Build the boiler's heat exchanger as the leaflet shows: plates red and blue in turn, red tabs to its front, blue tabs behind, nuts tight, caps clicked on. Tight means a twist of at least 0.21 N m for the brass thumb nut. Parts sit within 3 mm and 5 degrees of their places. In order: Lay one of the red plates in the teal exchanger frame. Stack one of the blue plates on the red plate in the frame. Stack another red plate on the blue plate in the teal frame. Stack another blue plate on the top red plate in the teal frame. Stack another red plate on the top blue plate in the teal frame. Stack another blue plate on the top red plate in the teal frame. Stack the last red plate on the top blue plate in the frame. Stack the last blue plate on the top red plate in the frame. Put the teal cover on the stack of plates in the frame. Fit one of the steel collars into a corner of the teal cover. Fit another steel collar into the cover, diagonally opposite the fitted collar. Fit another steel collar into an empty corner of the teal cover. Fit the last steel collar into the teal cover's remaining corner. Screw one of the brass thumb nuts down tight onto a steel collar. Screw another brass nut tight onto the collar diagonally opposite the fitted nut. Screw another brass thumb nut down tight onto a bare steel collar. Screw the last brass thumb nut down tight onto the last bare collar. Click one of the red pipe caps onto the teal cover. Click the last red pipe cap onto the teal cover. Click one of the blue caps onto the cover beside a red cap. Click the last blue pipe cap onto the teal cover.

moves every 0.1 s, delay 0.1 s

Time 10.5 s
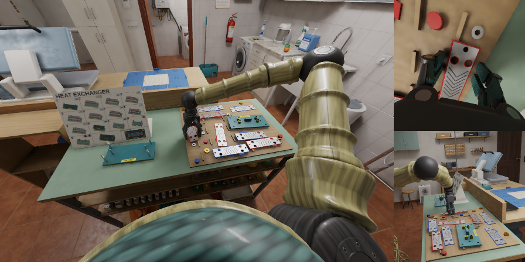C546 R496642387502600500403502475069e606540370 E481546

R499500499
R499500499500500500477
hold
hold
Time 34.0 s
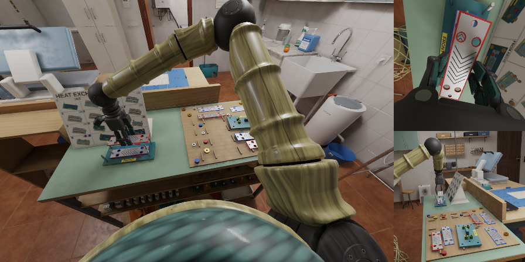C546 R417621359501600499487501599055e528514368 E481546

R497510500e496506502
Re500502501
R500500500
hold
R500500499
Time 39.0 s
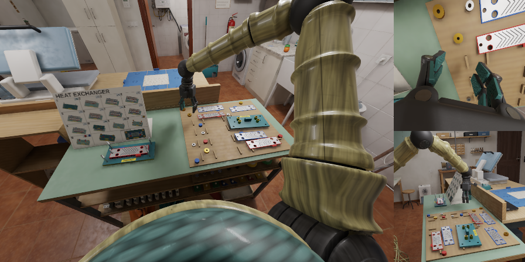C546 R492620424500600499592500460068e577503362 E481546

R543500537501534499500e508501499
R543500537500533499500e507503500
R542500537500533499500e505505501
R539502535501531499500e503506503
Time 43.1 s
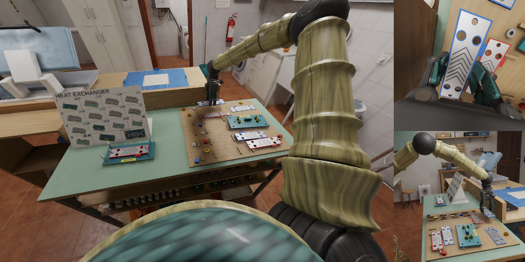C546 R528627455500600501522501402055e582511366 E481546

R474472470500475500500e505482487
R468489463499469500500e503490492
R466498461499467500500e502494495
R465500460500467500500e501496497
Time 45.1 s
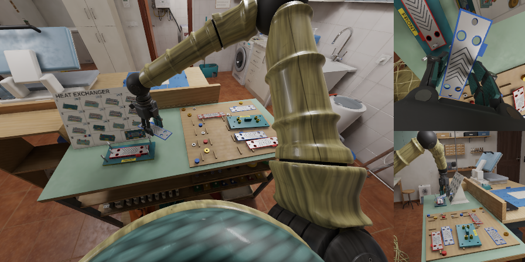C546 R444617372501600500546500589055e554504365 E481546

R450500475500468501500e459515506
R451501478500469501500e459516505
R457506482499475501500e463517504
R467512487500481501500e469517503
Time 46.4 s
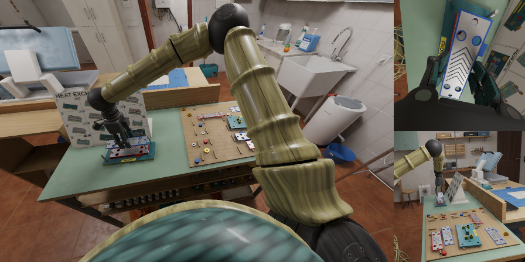C546 R415624359500600499485501599055e524516368 E481546

R502500500
hold
hold
hold
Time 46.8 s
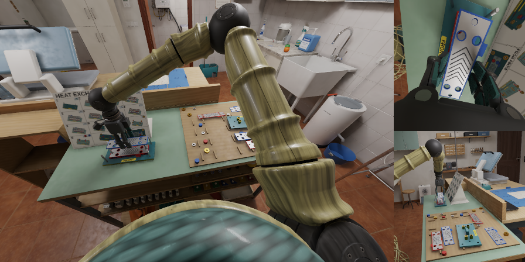C546 R415624359500600499485501599055e525516369 E481546

R495504495
R492510490
R494515492e490507501
R498518497e494510504
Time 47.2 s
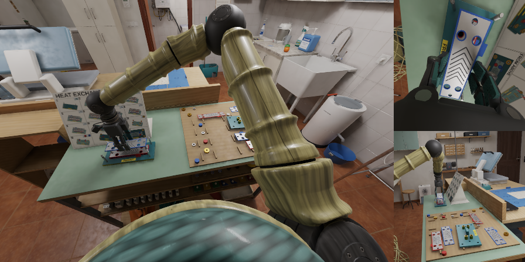C546 R413627356500600499485501599055e522517368 E481546

R500519500e496510504
R501518500e496509503
R500517500e496508502
R499514500e496507502
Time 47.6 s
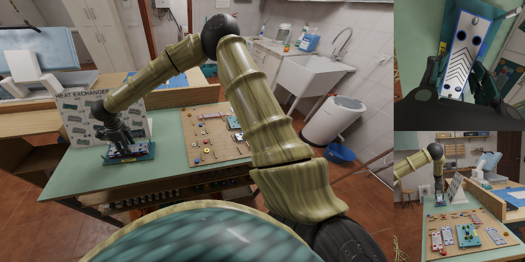C546 R413636356500600499485501599055e520521370 E481546

R500508500
hold
hold
R500501500500500500510
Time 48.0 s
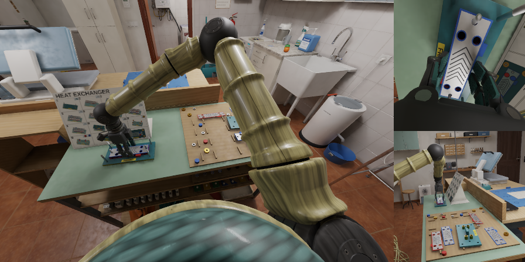C545 R413638356500600500485500599055e519523370 E481546

hold
hold
hold
R500498500
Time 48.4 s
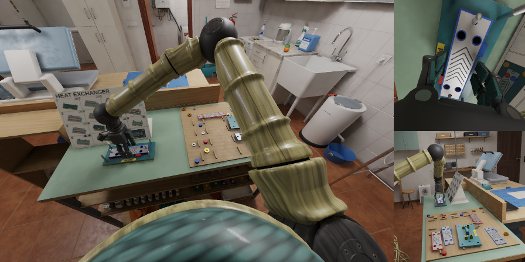C546 R413639356500600500485500599065e519523370 E481546

R500490500
R501480500
R505467503e514485497
R512459508e524483498
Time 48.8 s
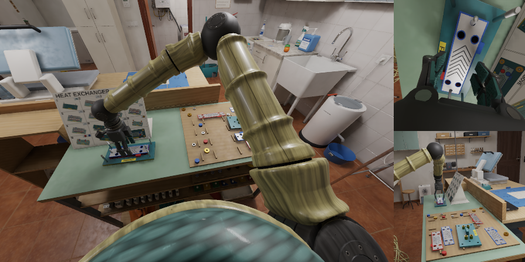C546 R414633356500600500485500599065e520520369 E481546

R528466518500499500500e537485501
R542478528e548491504
R550490534e553499507
R551497536499499499500e552502506
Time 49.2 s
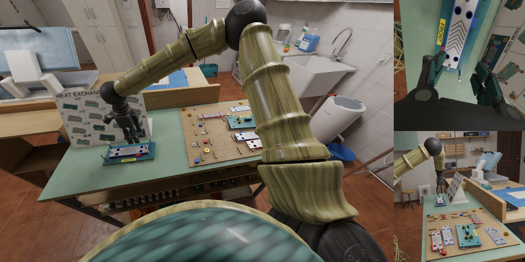C545 R428620366499600500484500599065e536514370 E481546

R551500535e551504504
R551500534e551506503
R552500535e550507501
R551501536e549508499
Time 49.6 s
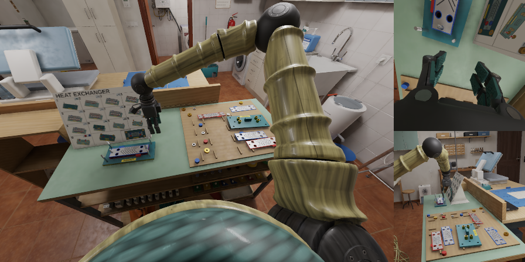C546 R450619381500600499483501599065e559516372 E481546

R550501535500499500500e547509497
R551500535e545508495
R551499535500499499500e543508493
R551499535500499499503e541511493
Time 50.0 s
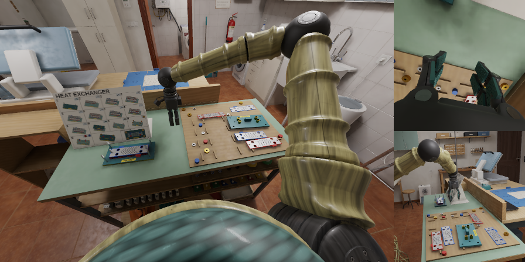C546 R473620397499600499482501598065e581520371 E481546

R550500535e539510492
R550500535e536510491
R550500535e534512491
R551499535500499499500e532511490
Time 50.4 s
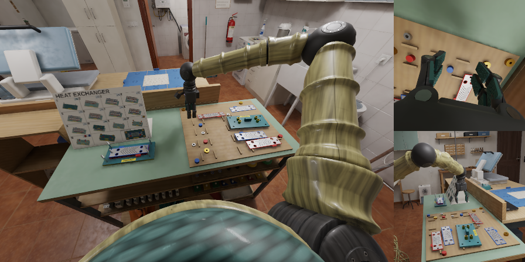C546 R496620413500600499481501598068e599525367 E481546

R551500535e529510490
R549501534e526511491
R545506531500500500500e521512494
R538512527e516513496
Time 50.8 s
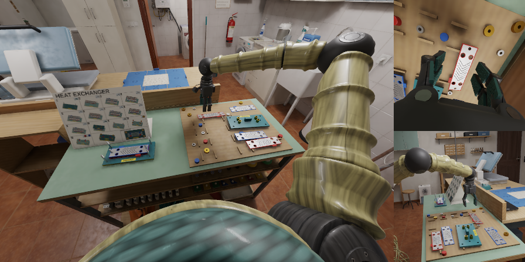C546 R518620428500600498480502598068e612530363 E481546

R525517518
R511517508
R502509502
R499502499
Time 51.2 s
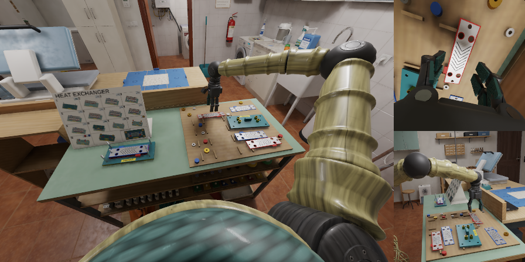C546 R528627435500600498480502598068e617535362 E481546

hold
hold
R499500500
hold
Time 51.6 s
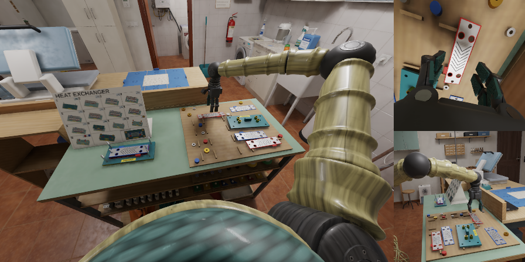C546 R528627435500600498480502598068e617535362 E481546

R498499499
hold
hold
R499500500
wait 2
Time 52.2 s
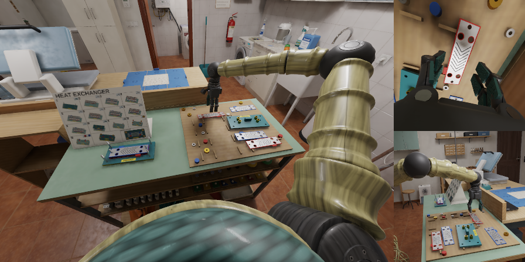C546 R527627435500600498480502598068e617535362 E481546

R499506499
R500514500
R500523500
R499527500e497512506
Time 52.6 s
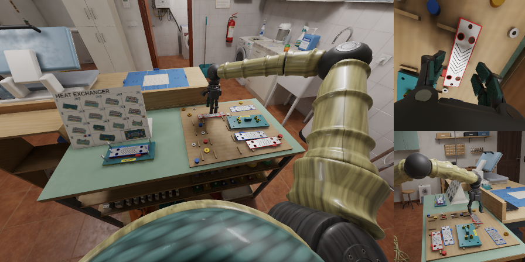C546 R527631435500600498480502598068e616536363 E481546

R500525499e497512506
R500519499500501500500e498508504
R500512499e498505503
R500507499e499504502
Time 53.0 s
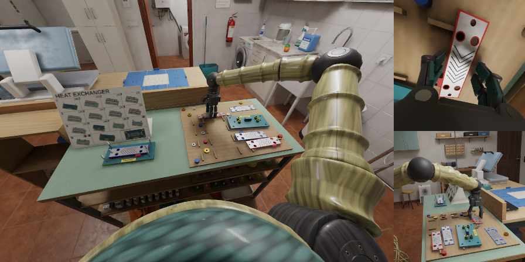C546 R527642434500600498481502598068e615540365 E481546

R499503500
R499501500
hold
R500500500500500500478
hold
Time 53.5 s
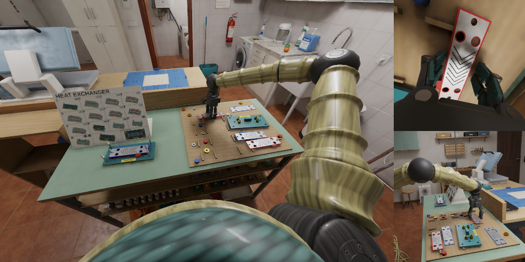C546 R527643435500600498481502598068e615541366 E481546

hold
R500502498
hold
hold
R500493499
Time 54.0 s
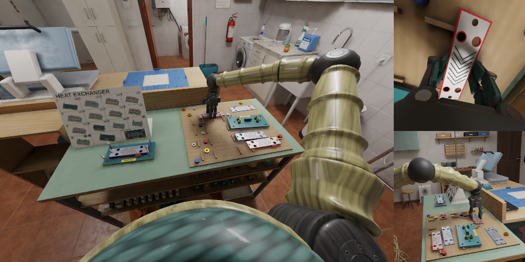C546 R527643435500600499481501598055e615541365 E481546

R499481498
R497464498e503487494
R493453494e502483493
R479454485501500500500e497479494
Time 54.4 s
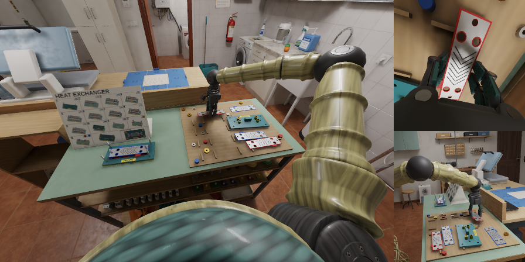C546 R527635434500600498481502598055e616538364 E481546

R464463475502500499500e488478498
R454477468502500499500e481481503
R449488465502500500500e476484506
R448496464502500501500e472485508
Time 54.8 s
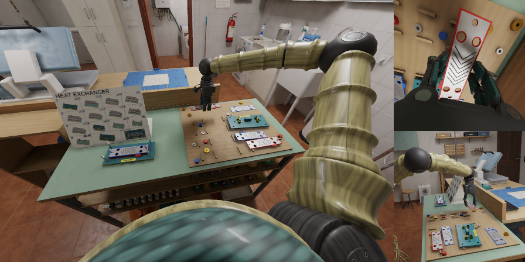C546 R513619425501600501481499598055e612529363 E481546

R448499464502501501500e469486508
R448499464502501501500e466487509
R448499463502500501500e463487508
R447499463502500501500e460486508
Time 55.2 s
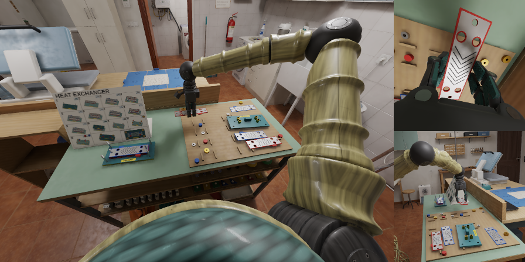C546 R490618409500600504482496598055e598522366 E481546

R448500463502501501500e457487507
R448500464502501501500e455486505
R448500464502500501500e453488504
R447499463502500501500e451489503
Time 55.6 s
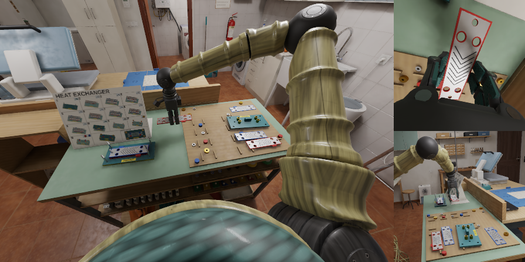C546 R468618393499600508483492598055e578516369 E481546

R448500463502500501500e449490500
R448500464503501501500e448490498
R448499464503501501500e447491496
R448499464502500501500e446492494
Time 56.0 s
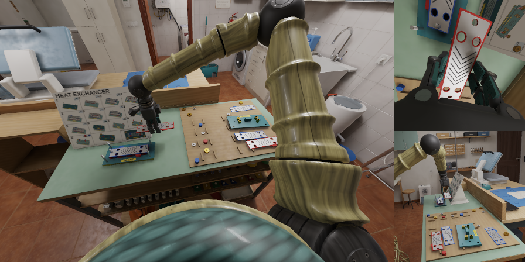C546 R445618376499599512484488598055e555511369 E481546

R449501464502500501500e446494491
R453506467502500501500e449498491
R460512472502500501500e454502492
R474516482e468506496
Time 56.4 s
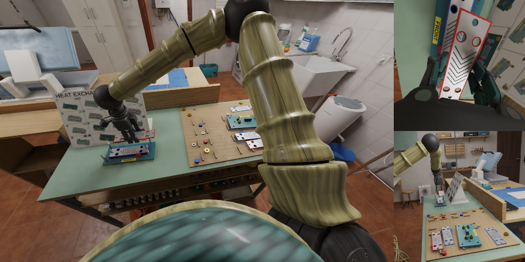C545 R422619361498599515484485598055e531508366 E481546

R488517492e483508500
R497511498500500501500
hold
hold
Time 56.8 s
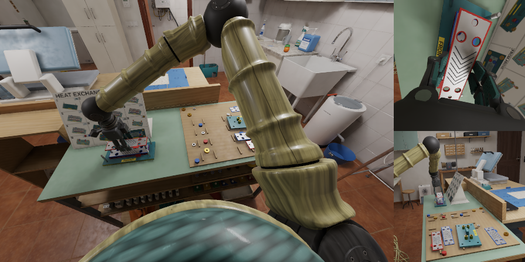C546 R415625356498599516485484597055e521511364 E481546

hold
hold
R501500500
R502500500
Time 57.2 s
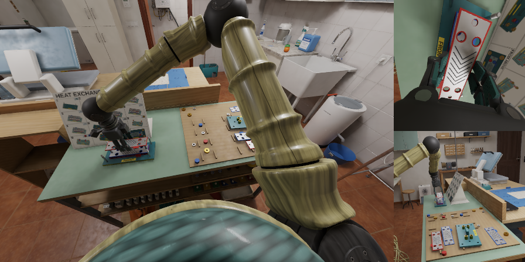C546 R415625356497599516485484597055e521511365 E481546

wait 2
R500499500
hold
R497502499
R493506498
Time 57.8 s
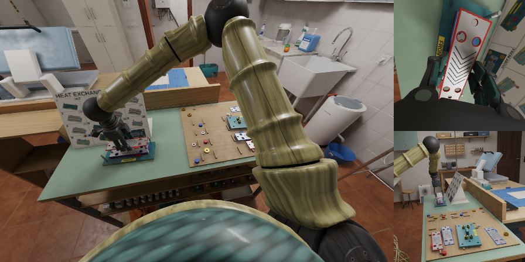C546 R415625356497599516485484597055e522511365 E481546

R492511498
R495515499e492509503
R499515500e496511505
R500512500498500500500e499510505
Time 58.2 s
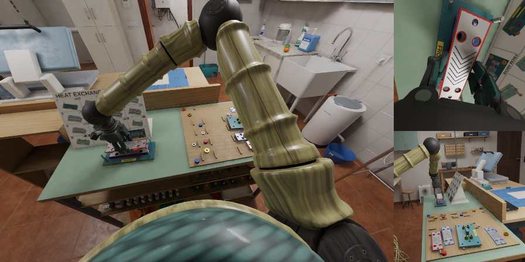C545 R413630355498599516485484597055e518513365 E481546

R500509500494500500500
R500510501490500499500
R500510501489500498500
R500508501492500499500
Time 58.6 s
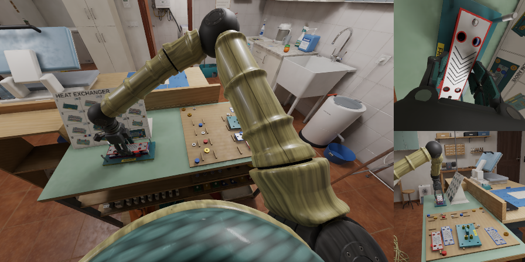C545 R413635356498600508485492599055e519520369 E481546

R500505500496500500500
R500502500
hold
hold
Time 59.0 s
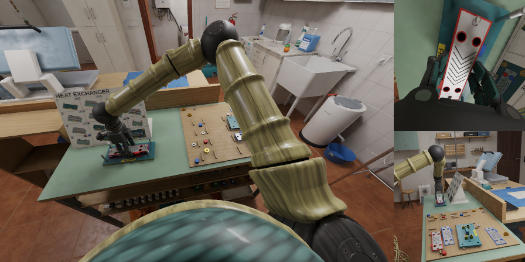C546 R413637356499600500485500599055e520525371 E481546

R500500500500500500510
hold
hold
hold
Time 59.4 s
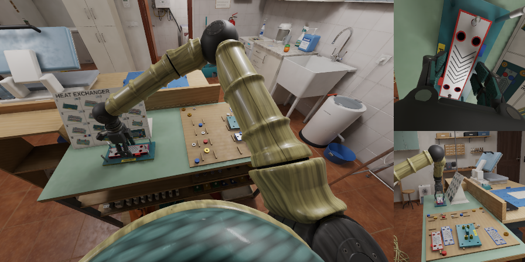C546 R413637356499600500485500599065e520525371 E481546

R500495500
R500487500e503496499
R502475501e509491499
R508464504e517484497
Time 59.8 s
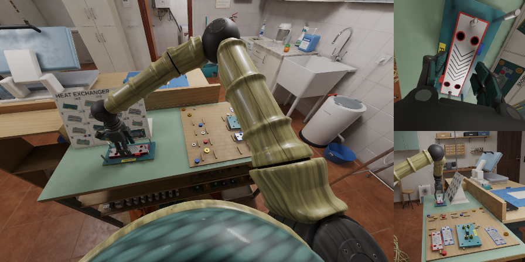C546 R413634356499600500485500599065e521524371 E481546

R520464511e529482498
R537474520500499499500e544488503
R548486527e551495506
R552495531e553498505
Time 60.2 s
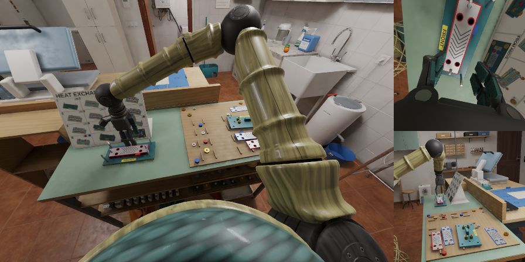C545 R425620363500600500484500599065e534517371 E481546

R552500530e554501504
R552501529e554505503
R553500530
R553500530499499500500
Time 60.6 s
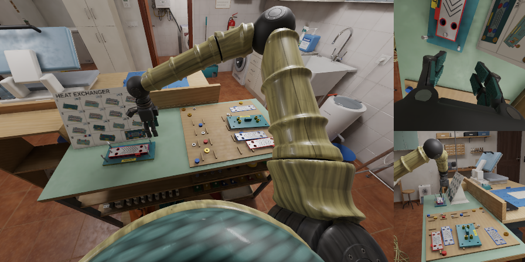C546 R448620376499600500484500599065e558518373 E481546

R552499530e552507496
R552500530e550510495
R552500530e548508492
R552500530e546508490
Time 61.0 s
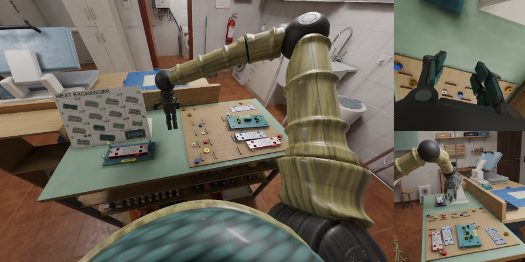C546 R471620389499600499483501599065e581521371 E481546

R552500530e545511489
R552500530e543512488
R552500530500499499503e540510487
R552499530e538511487
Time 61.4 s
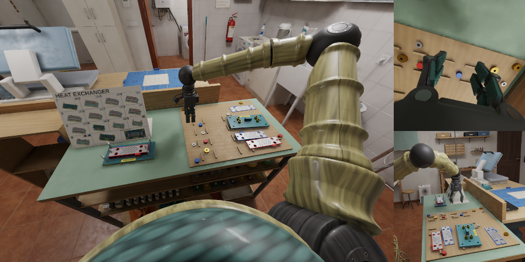C546 R495620403499600499483501598065e602525366 E481546

R552500530e535513487
R552500530e533512486
R552500530e531512485
R551499530e528512486
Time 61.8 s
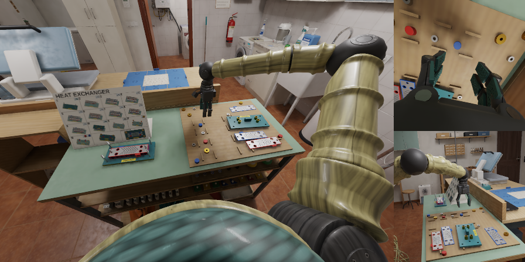C546 R518620416499600499482501598068e618531360 E481546

R551499530e525512487
R551499531501499499500e522511488
R552500531e520512489
R552499530
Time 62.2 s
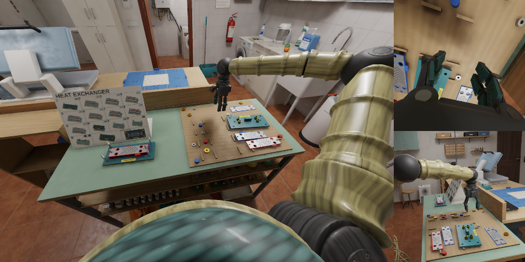C546 R541620430499600499481500598068e630537354 E481546

R552499530500500500500
R551499530e512509493
R551499530e509511496
R551500531501499499500e507510497
